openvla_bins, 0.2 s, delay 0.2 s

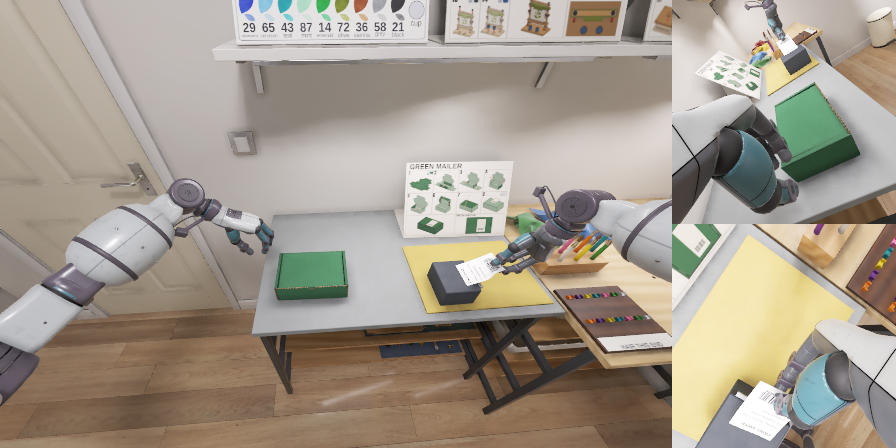R 494 120 742, -74 52 41, 66 51 55, 0, tips 21 48 152, 30 63 154, 6 64 154. L -254 79 781, 14 72 68, -98 20 -1, 25, tips 22 -35 153, 30 -81 155, 6 -81 155. Base. Camera 1524, 0 -74 -67

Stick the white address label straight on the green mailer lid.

133 113 115 128 128 128 0 128 128 128 128 128 128 128 128 128 128 128 128 128 128 128 53 128 128 128 128 128 128 128 128 128 128 128 128
